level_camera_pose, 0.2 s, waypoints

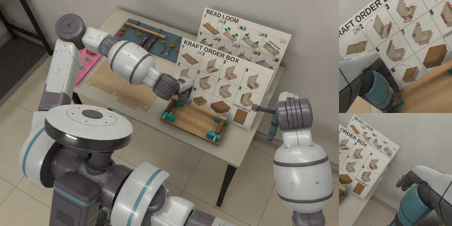R 331 941 547, -1 100 0, 47 0 88, 119, tips 21 -14 152, 30 130 154, 6 130 155. L 16 1177 804, 0 100 0, -47 0 -88, 0, tips 21 -46 153, 24 -71 154, 8 -54 93. Base. Camera 2068, -4 85 53, 100 5 0
R583735387499600500547500588119t500500500i500500500m500500500 L504794451500600500453500412000t500500500i500500500m500500500 B500500500

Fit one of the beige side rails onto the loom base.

L504795451500600500453500412000t500501500i500499500
